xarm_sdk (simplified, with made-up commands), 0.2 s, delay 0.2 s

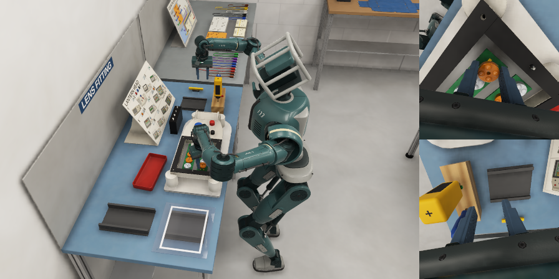R 398 -423 225, 0 0 -100, 100 -1 0, 41. L 381 132 101, -1 0 -100, 93 37 -1, 33. Base. Camera 292 1318 1364, 3 -73 -68, -100 -3 -2
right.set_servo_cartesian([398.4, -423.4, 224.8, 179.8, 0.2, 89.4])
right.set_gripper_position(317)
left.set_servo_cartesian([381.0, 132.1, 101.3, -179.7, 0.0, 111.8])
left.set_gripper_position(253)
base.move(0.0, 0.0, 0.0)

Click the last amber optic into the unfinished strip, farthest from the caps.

right.set_servo_cartesian([398.4, -423.5, 224.7, 179.8, 0.2, 89.4])
left.set_servo_cartesian([382.2, 134.3, 98.0, -179.7, 0.0, 112.2])
left.set_gripper_position(3)
base.move(0.0, -0.2, 0.0)
